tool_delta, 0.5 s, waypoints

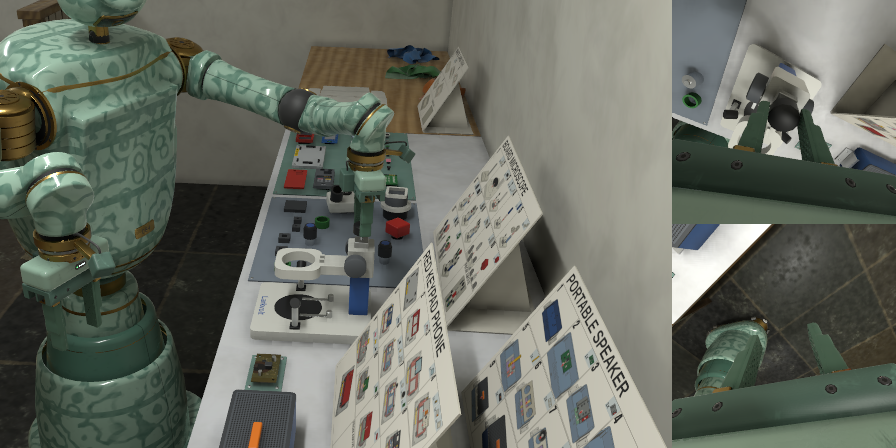R -336 588 844, 0 100 0, -45 0 -89, 53. L 68 620 1248, 0 100 0, 22 0 -98, 33. Base. Camera 826, 1 44 90, 100 -3 0

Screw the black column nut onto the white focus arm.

R500500500500500500501 L500500509500500500467
